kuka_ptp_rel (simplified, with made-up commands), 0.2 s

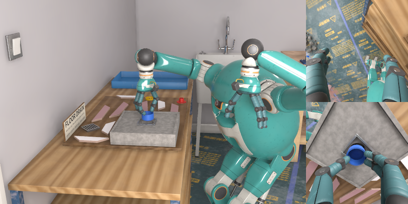R joints 130 46 -71 84 -75 102 -122, 529 -40 121, -1 -1 -100, 98 19 -1, 33, tips 0 -25 145, 12 25 147, -12 24 146. L joints 7 107 63 113 -68 115 -38, 368 400 197, 13 7 -99, 20 -98 -5, 126, tips 0 75 145, 12 -74 147, -12 -74 147. Torso joints 346. Base. Camera 1132 1271 628, -41 -86 -31, -90 44 -2

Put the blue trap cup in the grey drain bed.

R: PTP_REL {A1 -0.74, A2 -0.09, A3 -0.28, A4 0.19, A5 -0.62, A6 -0.71, A7 -0.11}
R: GRIP(18.2)
L: PTP_REL {A1 0.04, A2 -0.03, A3 0.06, A4 0.07, A5 0.04, A6 0.06, A7 0.08}
